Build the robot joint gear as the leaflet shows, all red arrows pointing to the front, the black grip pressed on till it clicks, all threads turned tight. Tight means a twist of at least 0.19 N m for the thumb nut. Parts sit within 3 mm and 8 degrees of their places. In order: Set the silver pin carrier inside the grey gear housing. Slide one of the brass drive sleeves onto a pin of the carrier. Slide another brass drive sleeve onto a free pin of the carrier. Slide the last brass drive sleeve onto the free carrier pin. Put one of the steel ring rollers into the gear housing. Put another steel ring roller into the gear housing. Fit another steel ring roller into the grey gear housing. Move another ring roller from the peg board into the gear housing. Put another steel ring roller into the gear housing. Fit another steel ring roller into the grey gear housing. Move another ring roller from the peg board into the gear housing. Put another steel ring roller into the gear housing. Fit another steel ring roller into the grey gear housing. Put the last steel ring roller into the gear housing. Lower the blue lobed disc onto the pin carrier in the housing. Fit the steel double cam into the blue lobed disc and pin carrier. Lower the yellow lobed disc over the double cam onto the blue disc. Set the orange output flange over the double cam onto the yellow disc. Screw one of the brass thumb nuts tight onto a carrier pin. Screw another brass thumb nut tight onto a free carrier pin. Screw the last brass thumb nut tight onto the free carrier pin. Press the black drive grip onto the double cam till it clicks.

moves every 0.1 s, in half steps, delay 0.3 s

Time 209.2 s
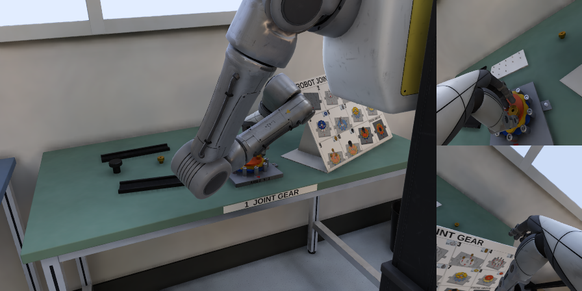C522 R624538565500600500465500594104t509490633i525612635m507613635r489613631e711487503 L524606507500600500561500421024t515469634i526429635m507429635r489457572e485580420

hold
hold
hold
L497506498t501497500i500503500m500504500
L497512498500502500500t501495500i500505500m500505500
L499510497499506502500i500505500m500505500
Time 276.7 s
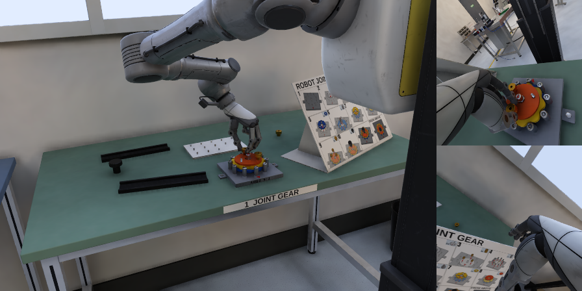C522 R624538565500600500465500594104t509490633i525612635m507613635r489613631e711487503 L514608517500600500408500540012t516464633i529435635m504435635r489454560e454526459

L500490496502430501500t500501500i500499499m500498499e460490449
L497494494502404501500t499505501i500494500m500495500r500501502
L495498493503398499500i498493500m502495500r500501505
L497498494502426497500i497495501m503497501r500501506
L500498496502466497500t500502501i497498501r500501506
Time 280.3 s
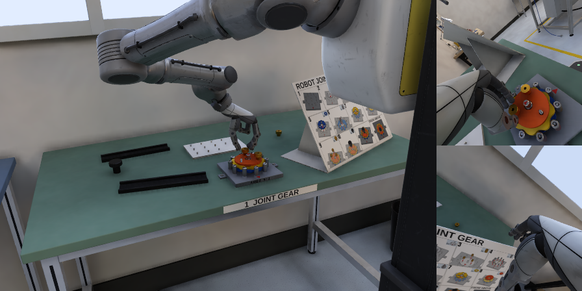C522 R624538564500600500465500594104t509490633i525612635m507613635r489613631e711487503 L514607516499600499405498468025t515470634i524427636m506430635r489456564e444524444

Lr500500501
Lr500500501
hold
hold
L500500496
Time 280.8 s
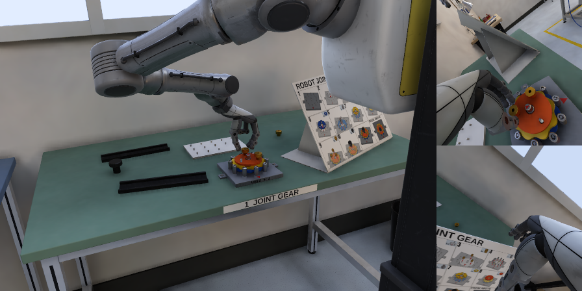C522 R624538565500600500465500594104t509490633i525612635m507613635r489613631e711487503 L514606517500600500411500454027t515471634i525428636m506428635r489457570e443528438

hold
L499500497
hold
hold
L499504497t500499501i500503500m500501501
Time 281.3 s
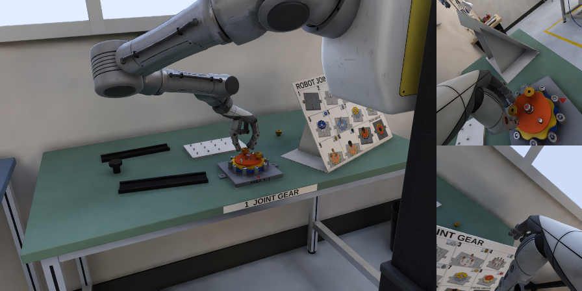C522 R624538565500600500465500594104t509490633i525612635m507613635r489613631e711487503 L514607516500600500411500454027t515471634i525428636m506428635r489457571e443528438

L499510497t501496501i500506500m500504501
L500510496500502500500t501495500
L500502496500508500500t501494500i500506500m500506500
L499498497500512500500t500498499i500502499m500502499
L498500496500516500500t502483495i499509497m500508496r500500498
L497500498500532500500t504468486i497516493m500515492r500500497
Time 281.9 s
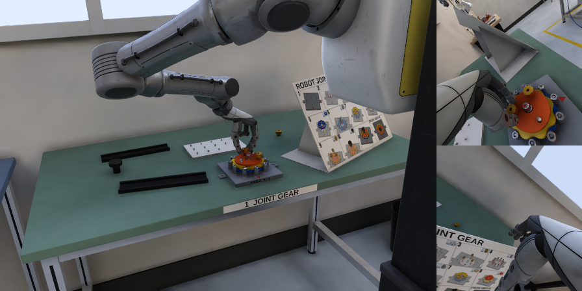C522 R624538565500600500465500594104t509490633i525612635m507613635r489613631e711487503 L514608516500600500411500455019t516467635i526432636m506432636r489457571e444529438

L497500498499552502500t505459479i496521491m499520490r500500497
L499498497499570502500t505461481i496522491r500500497
L501496498498576499500t504463481i497524490r500500497
L501496498498552499500t504464482r500500497
L501496498500522500500t504463482r500500497
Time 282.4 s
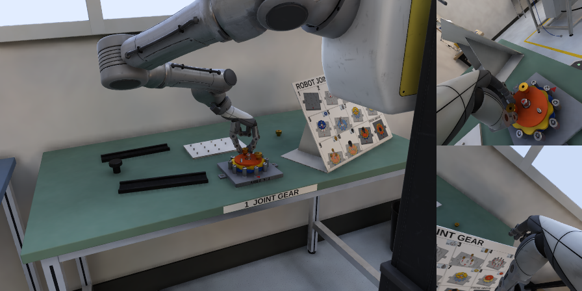C522 R624538565500600500465500594104t509490633i525612635m507613635r489613631e711487503 L514609516499600500401500484013t516463633i525432635m505434635r489457568e445526444

Lt504464482i495522491r500499497
Lt503464482r500499497
L502496497t502472488i496517494m502514493
Lt500490497i499506498m501505498r500501501
L501494498500498500500t500500499i501500500m499500500r500501502
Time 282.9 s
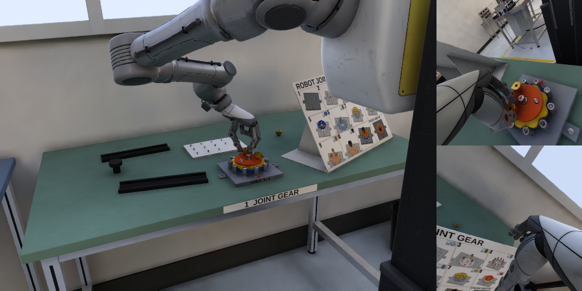C522 R623538565500600500465500594104t509490633i525612635m507613635r489613631e711487503 L514609516500600501401500514012t517462633i527433635m503435634r489456563e450526452

L501492498t500500499m500499500
L499490497500492500500t500500499i500499500m500499500
L499490497500460500500t500499500m500499500
L498492496499424502500t500501500i500497500m500497500
L497496494500406500500t499505500i499495499m501495500r500500502
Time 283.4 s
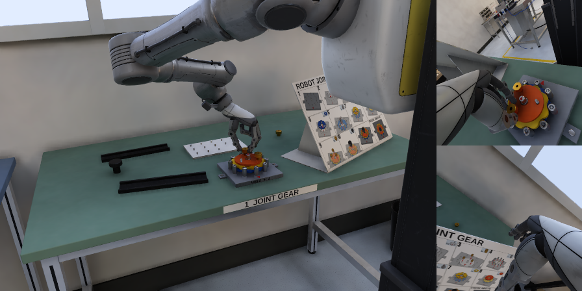C522 R624538565500600500465500594104t509490633i525612635m507613635r489613631e711487503 L514608517500600500401500512016t516465633i528432636m503433635r489457564e450525452

L500496493503408499500t499506500m502496500r500500505
L503496495504440498500t499504501i499498500m503498500r500500505
L504496498504476498500i499501500r500500504
Lr500500503
Li499501500
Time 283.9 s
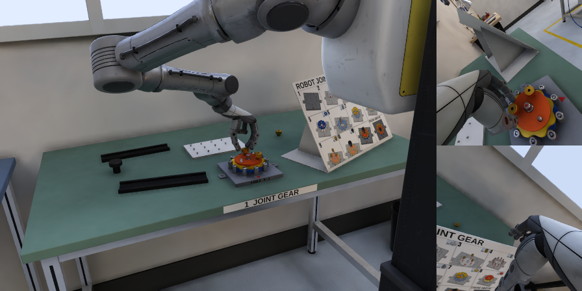C522 R624538564500600500465500594104t509490633i525612635m507613635r489613631e711487503 L514606516499600499414499448026t515470633i527427635m505429635r489457567e443526439

Lm500499500
hold
L500502496t500497500i500502500m500502500
L500510496t501495500i500505500m500504500
L500514496i500504500
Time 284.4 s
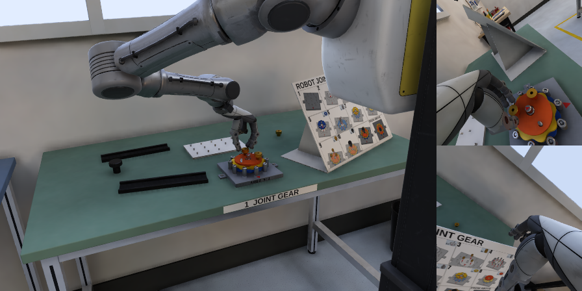C522 R624538565500600500465500594104t509490633i525612635m507613635r489613631e711487503 L514606516500600500417500444027t515471634i525428635m506428635r489457571e443529436

L499508497500504500500t501496500i500501500m500501500
L499502497500510500500t501496500i500498500m500499500
L499498497500514500500t500501500i499500500
L499498497500522500500t501487496i499508498m500507498r500500499
L499500497499540502500t503472488i498516495m500515494r500500497
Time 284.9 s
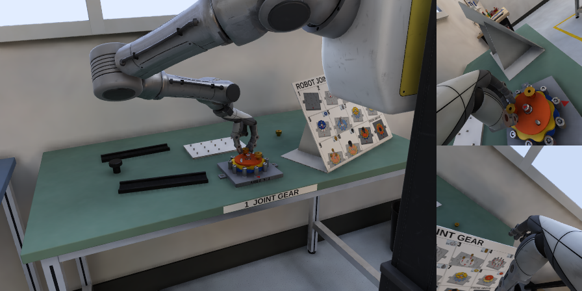C522 R624538565500600500465500594104t509490633i525612635m507613635r489613631e711487503 L514608516500600500416500446019t516466634i526431635m506430635r489457571e443530436

L498500499499556502500t505461480i497521492m499521490
L500498500500564500500t504463481i497521492r500500497
L501496498498568499500t504463481r500500497
L503496499498570499500t504464482i497522491r500500497
L503496499500556500500t504465482i496521492r500500497
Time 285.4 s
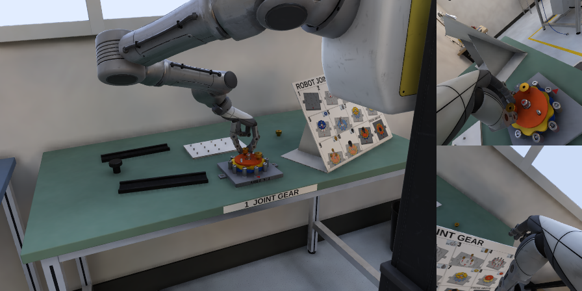C522 R624538565500600500465500594104t509490633i525612635m507613635r489613631e711487503 L514609516499600500403500477014t517462633i525431635m505433634r489457568e444523445

L503496499500530500500t504465482i496518493m502520491r500499497
Lt503464482m502520490r500499497
Lt503465482r500499497
Lt503465482m502521490r500499498
Lt501479492i498510497m502512495
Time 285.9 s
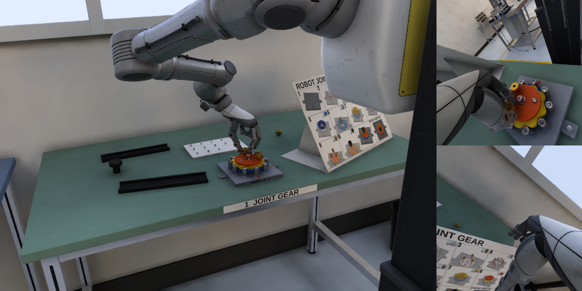C522 R623538565500600500465500594104t509490633i525612635m507613635r489613631e711487503 L514609516501600500402501519012t517461633i525434635m503432635r489456564e450524454

L503494502t500498500i500501500m500501500r500500501
L503492502t500501500i500499500m500499500r500501502
L502490501502500501500
L503490499502480501500t500499499i500500499
L501490498502444501500t500499499i500500499m500499500
L498494496499414502500t500501499i499497500m499496500
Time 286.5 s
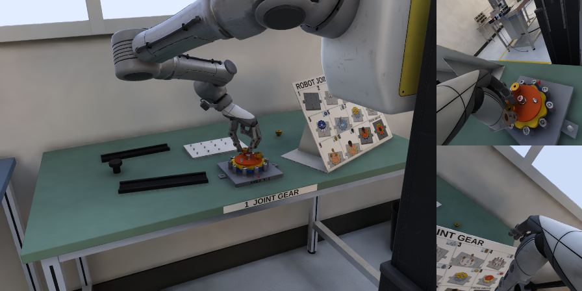C522 R623538565500600500465500594104t509490633i525612635m507613635r489613631e711487503 L514608516500600500402501520016t516464634i526433635m503431635r489456562e451523455

L497496494500406500500m500497500e467512430
L500496493504420498500i499497500m500499500e478538430
L501498494504454498500i500499500m500502500
Lt499503501m502501500r500500504
Lt499504501r500501506
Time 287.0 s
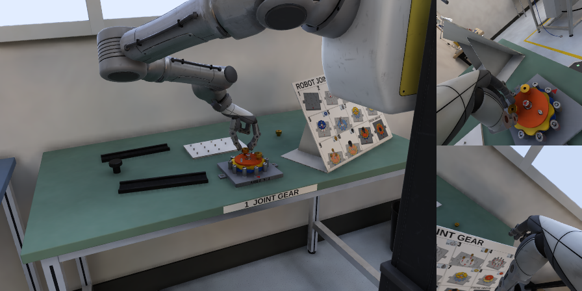C522 R624538565500600500465500594104t509490633i525612635m507613635r489613631e712487503 L514607516499600499405498469021t516466633i525429635m503428635r489456563e444523444

Lm503499500r500500506
Lr500500504
Li501499500m501500500r500500503
L500502496t500497500i501503500m501504500
L501510498i500507500
